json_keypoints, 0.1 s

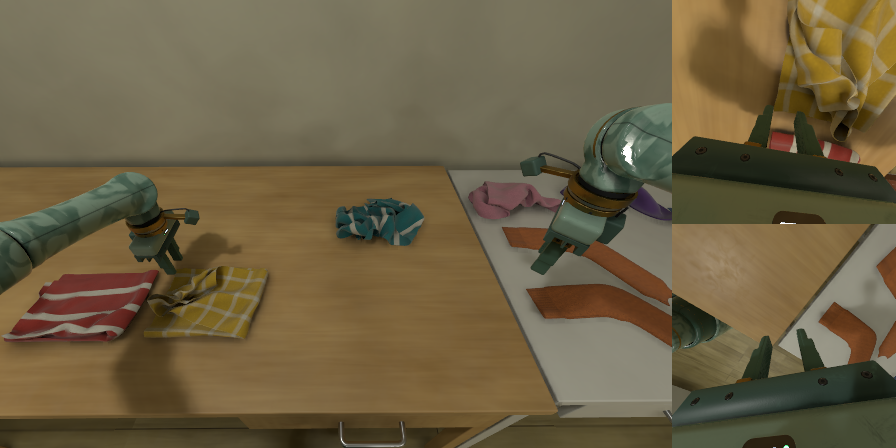R 437 -341 1031, 0 0 -100, 76 -65 0, 36. L 563 385 852, -1 1 -100, -100 -1 1, 30. Base. Head 0 45. Camera 137 0 1409, 71 0 -71, 0 -100 0
{"right": {"points": [436.8, -340.8, 1151.1, 416.2, -323.1, 1031.0, 458.4, -359.2, 1031.3]}, "left": {"points": [563.8, 384.4, 972.2, 537.9, 385.1, 852.4, 588.2, 385.4, 852.1]}, "base": [0.0, 0.0, 0.000], "head": [0.000, 0.784]}

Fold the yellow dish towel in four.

{"left": {"points": [566.5, 383.0, 954.9, 541.0, 383.8, 835.0, 590.8, 384.1, 834.8]}, "base": [0.0, -0.1, 0.000], "head": [-0.001, 0.785]}
